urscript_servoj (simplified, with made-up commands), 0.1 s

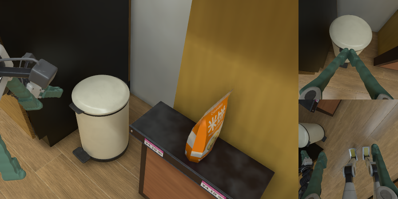R joints 28 0 -57 100 24 -96 32, 353 35 771, 10 10 -99, 0 -99 -10, 124. L joints 11 -6 14 44 26 10 27, 286 460 487, 49 55 -67, 75 -66 1, 0. Torso joints 505. Camera 527 -262 1142, 9 72 -69, 100 -7 6
right: servoj([0.4808, -0.0044, -0.9863, 1.7529, 0.4275, -1.6739, 0.5671])
right: rq_move(0)
left: servoj([0.1987, -0.0977, 0.2442, 0.7725, 0.4620, 0.1830, 0.4792])
left: rq_move(255)
set_torso([0.505])

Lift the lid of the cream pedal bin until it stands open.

right: servoj([0.5033, -0.0010, -0.9910, 1.7678, 0.4158, -1.6904, 0.5846])
left: servoj([0.1989, -0.0988, 0.2307, 0.8068, 0.4720, 0.1697, 0.4816])
set_torso([0.490])
